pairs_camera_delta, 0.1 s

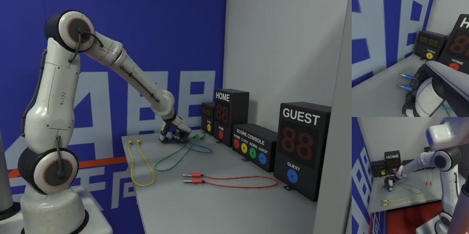R -29 119 1132, -27 80 53, 78 -14 61, 12, tips 25 43 154, 25 90 157, 9 62 105, -14 57 94, -30 55 85. Base. Camera 363, 0 -98 -22

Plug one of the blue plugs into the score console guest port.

position x=-3 y=-1 z=-2 rotation rx=-0.1 ry=-0.8 rz=+0.1 grip=+1 thumb thumb_x=+0 thumb_y=+0 thumb_z=+0 index index_x=-1 index_y=-1 index_z=+0 middle middle_x=+0 middle_y=+0 middle_z=+0 ring ring_x=+0 ring_y=+0 ring_z=+0 little little_x=+0 little_y=+0 little_z=+0
